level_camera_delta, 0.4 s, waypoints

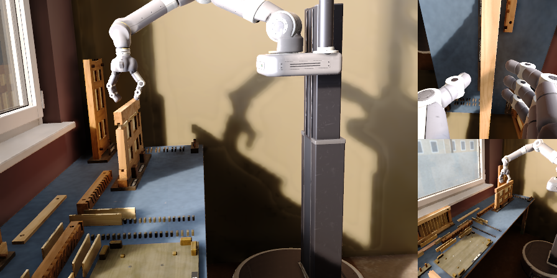R -367 180 1816, 0 100 0, -100 0 -2, 59, tips 0 -42 176, 30 40 178, 0 40 178, -30 40 178. Base. Camera 529, -1 21 98, 100 4 0

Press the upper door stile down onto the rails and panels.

R499513500500500500501t500499500i500500500m500500500r500500500 B500500500
